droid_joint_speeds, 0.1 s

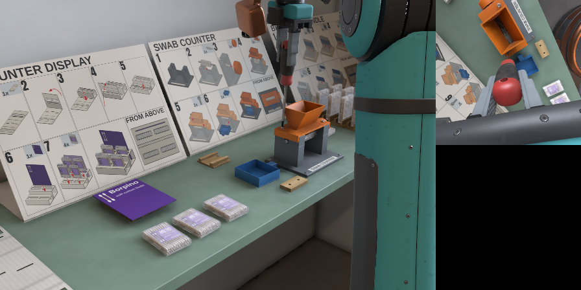R joints 34 8 82 0 90 -111, 627 -382 258, 0 0 -100, -97 23 0, 32. Camera -125 416 500, 72 -58 -39, -62 -78 0

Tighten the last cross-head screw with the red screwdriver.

[0.00, 0.02, -0.02, 0.00, 0.04, -0.10, 0.80]
